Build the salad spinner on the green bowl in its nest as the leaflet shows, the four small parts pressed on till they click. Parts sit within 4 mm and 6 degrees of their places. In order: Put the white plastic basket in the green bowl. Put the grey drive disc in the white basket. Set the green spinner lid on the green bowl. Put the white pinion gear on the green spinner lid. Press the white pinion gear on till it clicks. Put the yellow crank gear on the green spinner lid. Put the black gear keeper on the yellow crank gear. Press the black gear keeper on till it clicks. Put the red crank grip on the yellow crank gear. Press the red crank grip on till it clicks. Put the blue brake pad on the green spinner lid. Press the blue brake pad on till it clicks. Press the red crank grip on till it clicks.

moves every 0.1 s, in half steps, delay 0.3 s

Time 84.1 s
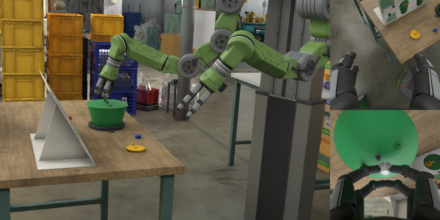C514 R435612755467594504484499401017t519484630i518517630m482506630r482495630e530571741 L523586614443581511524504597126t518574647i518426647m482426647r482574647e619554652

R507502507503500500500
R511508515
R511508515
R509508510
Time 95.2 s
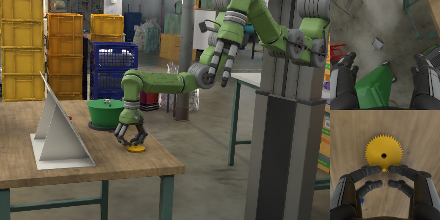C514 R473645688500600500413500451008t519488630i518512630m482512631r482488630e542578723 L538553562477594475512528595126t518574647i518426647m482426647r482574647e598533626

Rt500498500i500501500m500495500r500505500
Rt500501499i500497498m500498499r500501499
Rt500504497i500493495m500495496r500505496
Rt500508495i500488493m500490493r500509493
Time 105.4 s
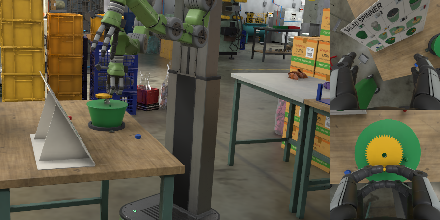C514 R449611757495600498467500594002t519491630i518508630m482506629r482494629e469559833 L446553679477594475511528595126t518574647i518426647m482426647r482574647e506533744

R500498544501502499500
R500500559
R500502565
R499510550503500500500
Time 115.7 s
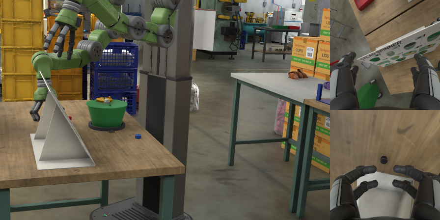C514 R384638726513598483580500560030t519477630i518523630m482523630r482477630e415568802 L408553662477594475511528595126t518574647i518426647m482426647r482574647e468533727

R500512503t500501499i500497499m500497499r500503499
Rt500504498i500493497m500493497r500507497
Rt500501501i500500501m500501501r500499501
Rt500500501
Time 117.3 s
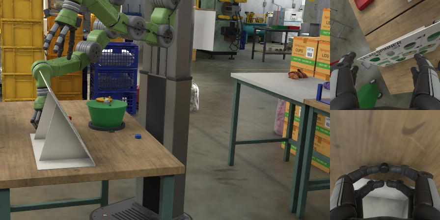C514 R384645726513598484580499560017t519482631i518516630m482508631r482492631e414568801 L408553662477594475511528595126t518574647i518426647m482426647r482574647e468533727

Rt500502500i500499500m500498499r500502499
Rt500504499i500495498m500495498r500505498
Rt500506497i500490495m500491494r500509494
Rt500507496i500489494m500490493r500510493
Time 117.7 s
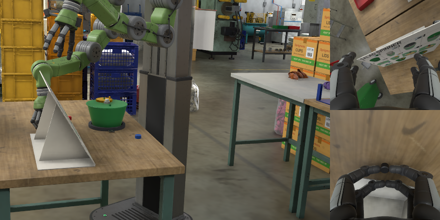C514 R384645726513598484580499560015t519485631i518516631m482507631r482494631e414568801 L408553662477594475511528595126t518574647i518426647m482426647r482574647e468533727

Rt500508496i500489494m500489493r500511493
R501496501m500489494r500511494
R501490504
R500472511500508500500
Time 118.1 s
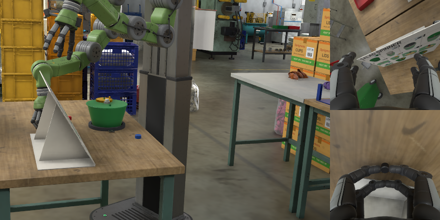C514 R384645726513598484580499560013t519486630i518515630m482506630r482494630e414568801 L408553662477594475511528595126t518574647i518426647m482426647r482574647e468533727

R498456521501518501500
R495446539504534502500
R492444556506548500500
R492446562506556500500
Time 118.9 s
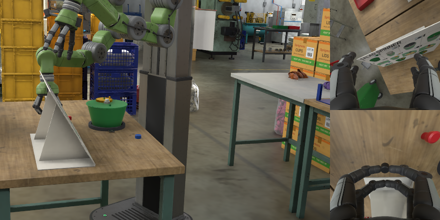C514 R382629738505598483597499523012t519486630i518515630m482506631r482494630e421571815 L408553662477594475511528595126t518574647i518426647m482426647r482574647e468533727

R487446545501562501500
R490436525499560501500
R494430500499558501500
R493438474499554501500
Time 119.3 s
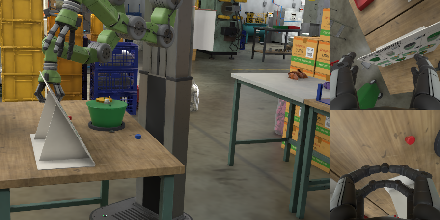C514 R378619750496599484597500477012t519486630i518515630m482506631r482494630e426571823 L408553662477594475511528595126t518574647i518426647m482426647r482574647e468533727

R486452456497546503500
R484470455496532501500
R486482464497522500500
R494490481
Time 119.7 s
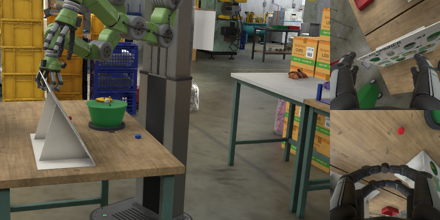C514 R376605748488598485580500440012t519486630i518515630m482506631r482494630e423568818 L408553662477594475511528595126t518574647i518426647m482426647r482574647e468533727

R500494497
R501496504499500501500
hold
R501500501
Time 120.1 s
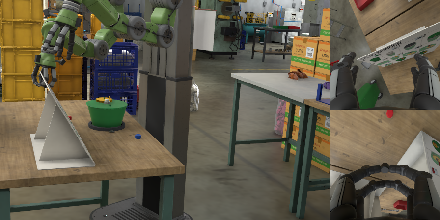C514 R374602741486598485571500429012t519486630i518515630m482506631r482494630e421567813 L408554662477594475511528595126t518574647i518426647m482426647r482574647e468533727

B494503500
B483507500
B471512500
B461517500
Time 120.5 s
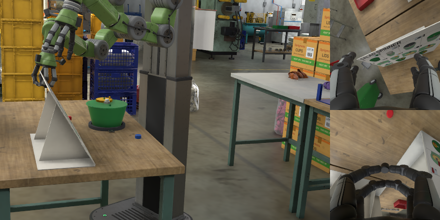C514 R374602742485598485571500429012t519486630i518515630m482506631r482494630e422567813 L408553662477594475511528595126t518574647i518426647m482426647r482574647e469533727

B452521500
B446523500
B443525499
B442525499
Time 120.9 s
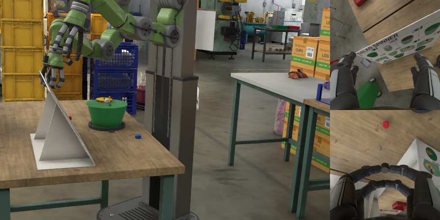C514 R387602746486598485571499429012t519486630i518515630m482506631r482494630e439567820 L422554667477594475511528595126t518574647i518426647m482426647r482574647e486533733

B444524500
B449522500
B456519500
B464515500
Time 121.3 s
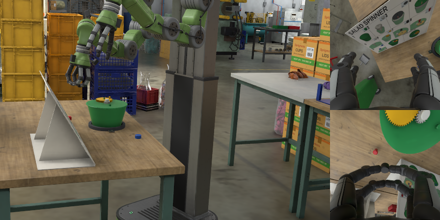C514 R414602756485598485571500429012t519486630i518515630m482506631r482494630e464567828 L448553676477594475511528595126t518574647i518426647m482426647r482574647e511533742

B475510500
B488505500
hold
hold
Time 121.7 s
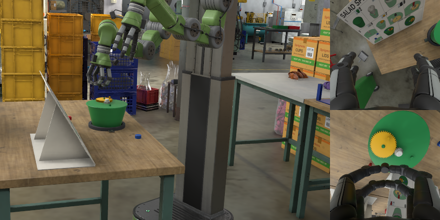C514 R433602762485598485571500429012t519486630i518515630m482506631r482494630e480567833 L468553683476594475511528595126t518574647i518426647m482426647r482574647e527533747

hold
hold
hold
hold
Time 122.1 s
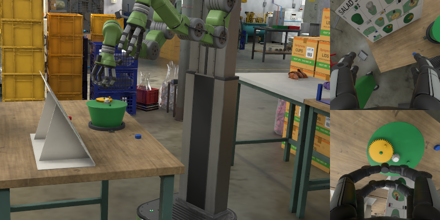C514 R433602762485598485571500429012t519486630i518515630m482506631r482494630e481567834 L467554683477594475511528595126t518574647i518426647m482426647r482574647e528533747

hold
hold
hold
R499504501
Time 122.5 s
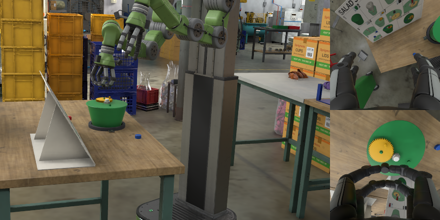C514 R434602762485598485571500429012t519486630i518515630m482506631r482494630e481567834 L469553683476594475511528595126t518574647i518426647m482426647r482574647e528533748

R504516504
R507528507
R508530509
R504526507
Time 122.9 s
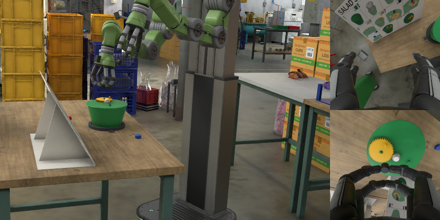C514 R433603762485598485571500429012t519486630i518515630m482506631r482494630e482567834 L468554683477594475511528595126t518574647i518426647m482426647r482574647e528533748

R501518504
hold
R501500501
hold
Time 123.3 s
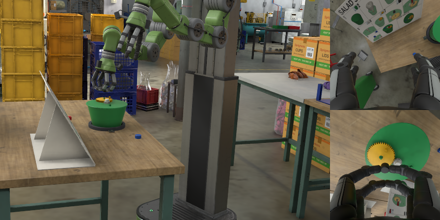C514 R435609763485598485571500429012t519486630i518515630m482506631r482494630e483570836 L468553683477594475511528595126t518574647i518426647m482426647r482574647e528533748

hold
hold
hold
R501498504
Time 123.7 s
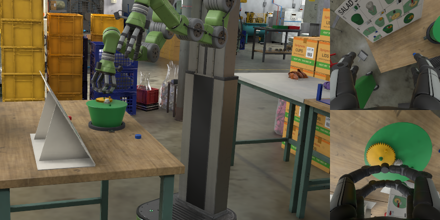C514 R434610763485598485571500429012t519486630i518515630m482506631r482494630e483570836 L468553683477594475511528595126t518574647i518426647m482426647r482574647e528533748

hold
hold
hold
R500508506
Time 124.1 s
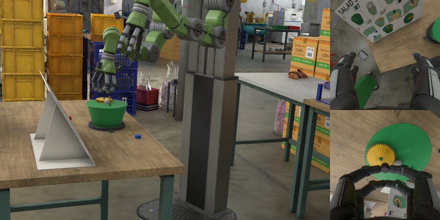C514 R435610764485598485571500429012t519486630i518515630m482506631r482494630e483570836 L468553683477594475511528595126t518574647i518426647m482426647r482574647e528533748

R497516511
R495518513
R495516510500502500500
R497512506
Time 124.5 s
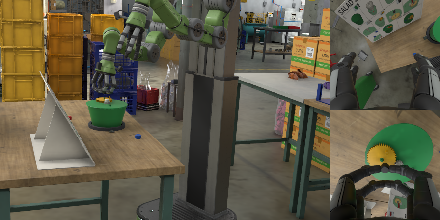C514 R434611765485598485571500429012t519486630i518515630m482506631r482494630e483571837 L468553683477594475511528595126t518574647i518426647m482426647r482574647e528533748

R500510503500500500500
R501510501
R501508501
R501506501
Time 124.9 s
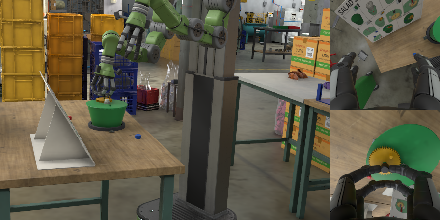C514 R433615766485598485570500429012t519486630i518515630m482506631r482494630e483572838 L468553683477594475511528595126t518574647i518426647m482426647r482574647e528533748

R503504503
R504502502
hold
R503500500
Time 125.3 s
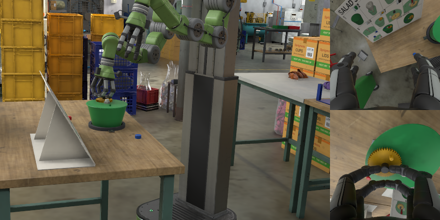C514 R433616766485598485570500429012t519486630i518515630m482506631r482494630e484572838 L468553683477594475511528595126t518574647i518426647m482426647r482574647e528533748

hold
hold
hold
hold
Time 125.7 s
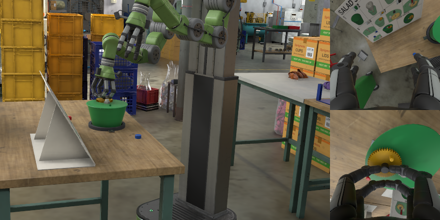C514 R434616765485598485570500429012t519486630i518515630m482506631r482494630e484572838 L468553683477594475511528595126t518574647i518426647m482426647r482574647e528533748

Rt500505497i500491496m500492495r500508495
Rt500502500i500497499m500497499r500503499
Rt500499500i500501500m500501500r500499500
Rt500499500
Rt500498500i500502500m500502500r500498500
Rt500498500i500502500m500502500r500498500
Rt500494500i500506500m500507500r500493500
R501498501t500492500i500508500m500512500r500487500
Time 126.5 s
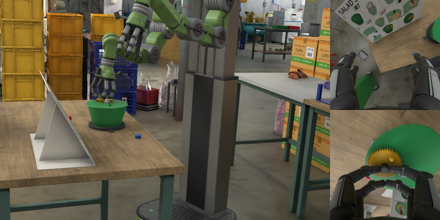C514 R434616765485598485570500429016t519484631i518516630m482508631r482493631e484572838 L468553683477594475511528595126t518574647i518426647m482426647r482574647e528533748

Rt500496500i500505500
Rt499500500i500501500
Rt500502500i500497500
hold
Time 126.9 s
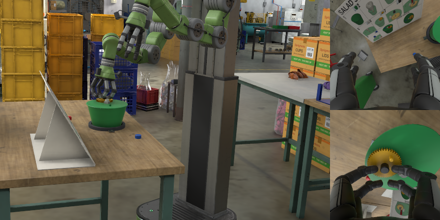C514 R434617765485598485570500429029t519477631i518523630m482517631r482483631e484572838 L468553683477594475511528595126t518574647i518426647m482426647r482574647e528533748

Ri500498500
R501490501
R501482501
R501480501
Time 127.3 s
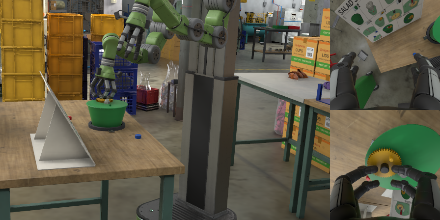C514 R434616765485598485570500429025t519479631i518520630m482520631r482479631e484572838 L468553683477594475511528595126t518574647i518426647m482426647r482574647e528533748

R501484501
R501490501
hold
hold
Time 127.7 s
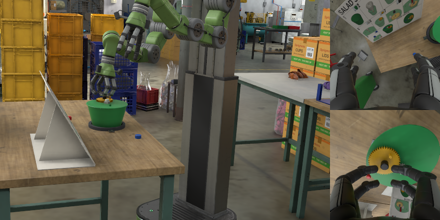C514 R434613765485598485570500429025t519479631i518520630m482520631r482479631e483571838 L468553683477594475511528595126t518574647i518426647m482426647r482574647e528533748

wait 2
Rt500505500i500495500m500494499r500506499
hold
Ri500495500
Rt500503500i500495500m500495500r500505500
Rt500503500i500495500m500495500r500505500
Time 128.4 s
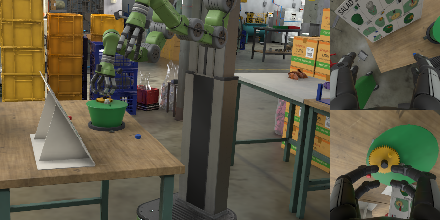C514 R434613765485598485570500429018t519483631i518517630m482516631r482483631e483571838 L468553683477594475511528595126t518574647i518426647m482426647r482574647e528533748

Rt500503500i500495500
Rt500504500i500495500m500495500r500505500
Rt500504500i500495500m500495500r500505500
Rt500504500i500495500m500495500r500505500
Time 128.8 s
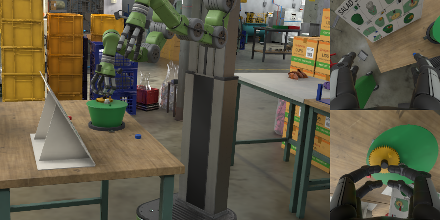C514 R434613765485598485570500429009t519486631i518512630m482511630r482488630e483571838 L468553683477594475511528595126t518574647i518426647m482426647r482574647e528533748

Rt500504500i500495500m500495500r500505500
Rt500504500m500497500
Rt500505500
R501500501t500502498i500497498m500496497r500504497
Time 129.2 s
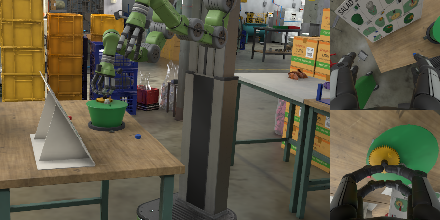C514 R434613765485598485570500429000t519491631i518506631m482507631r482493631e483571838 L468553683477594475511528595126t518574647i518426647m482426647r482574647e528533748

R501506501t500502498i500495497m500495497r500505497
R501510501m500494497
R501512501i500495498m500495498r500505498
R501516501t500507496i500489494m500488493r500512493
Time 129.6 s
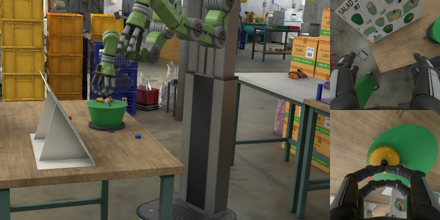C514 R434613765485598485570500429000t519493631i518506631m482506631r482494631e483571838 L468553683477594475511528595126t518574647i518426647m482426647r482574647e528533748

R500520503t500511493i500483489m500482487r500518487
R499522501t500513493i500480487m500479485r500521485
R499522501
R500522503i500481489
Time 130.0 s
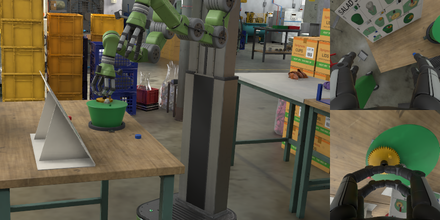C514 R434614765485598485570500429000t519493629i518505629m482505631r482494631e483571838 L468553683477594475511528595126t518574647i518426647m482426647r482574647e528533748

hold
hold
R498498504t500509495i500485491m500483488r500517488
R490476504t500497500i500499498m500498495r500502495
R453470499t500484502i500516501m500516499r500485499
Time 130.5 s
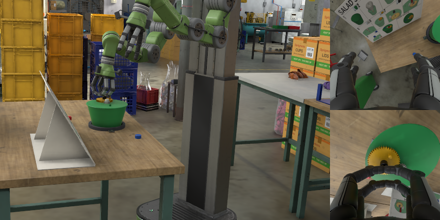C514 R434614765486598485570499429000t519494628i518504628m482505630r482495630e483571837 L468553683477594475511528595126t518574647i518426647m482426647r482574647e528533747

R417480498497500503500t500480502i500523502m500522500r500479501
R402506500496500504500r500480502
R397526500494500505500
R400542494493500507500
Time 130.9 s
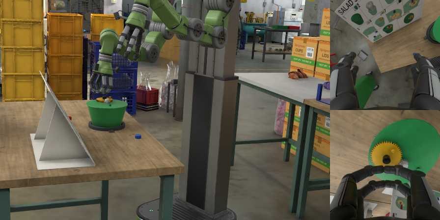C514 R427611764486598485570500429008t519486630i518510629m482510629r482490628e478569834 L468553683477594475511528595126t518574647i518426647m482426647r482574647e528533748

R406550486491500511500
R426554476491500511500
R450554472490500509500
R480546478491500508500
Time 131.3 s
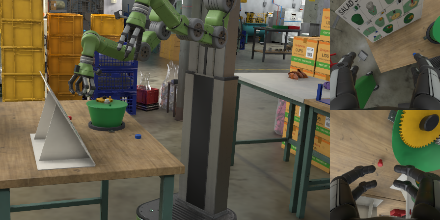C514 R405618763483597482571499429037t519473631i518527631m482527630r482473630e468568829 L468553683477594475511528595126t518574647i518426647m482426647r482574647e528533748

R503536486495500507500
R510518493
R507506499
hold
